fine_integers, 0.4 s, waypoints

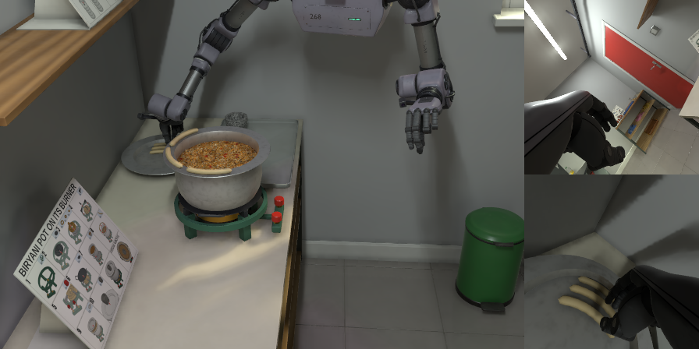R 75 -642 58, 0 0 -100, -97 -26 0, 22, tips 15 29 124, 22 65 125, 5 65 125, -11 40 66, -27 38 59. L 497 322 400, 64 17 -75, -76 20 -61, 34, tips 15 -23 124, 23 -71 126, 5 -72 126, -11 -40 66, -27 -38 59. Base. Camera 1876 469 1122, -80 -33 -51, -36 93 -4
7527,-64201,5782,24915,-19112,-65,2157,1475,2870,12447,2208,6513,12531,500,6541,12527,-1133,4023,6569,-2707,3772,5926,49657,32169,40041,-16123,18571,-4170,3364,1530,-2262,12438,2262,-7101,12567,500,-7151,12571,-1135,-4047,6558,-2707,-3769,5913,0,0,0

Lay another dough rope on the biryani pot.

8024,-65897,2744,24918,-19123,-64,2185,1460,2912,12450,2221,6455,12529,500,6476,12530,-1150,4010,6517,-2734,3759,5871,49701,32188,39982,-16121,18571,-4169,3400,1523,-2272,12438,2318,-7250,12523,500,-7135,12566,-1143,-4046,6568,-2718,-3791,5866,6,-35,2
